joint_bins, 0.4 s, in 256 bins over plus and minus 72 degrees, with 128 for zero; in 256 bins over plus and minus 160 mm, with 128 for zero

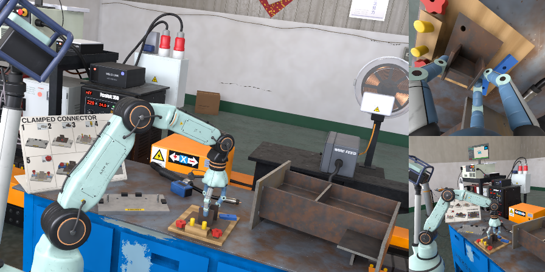R joints 36 17 86 8 68 -40, 411 -293 968, 0 0 -100, 100 3 0, 34, tips 0 -61 146, 5 5 146, -5 5 146. Torso joints 155. Base. Camera -982 -718 1624, 91 32 -26, 36 -92 13

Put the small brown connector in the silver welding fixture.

128 122 119 127 142 138 64 128 128 128 128 128 128 128 128 128 128 128 128 128
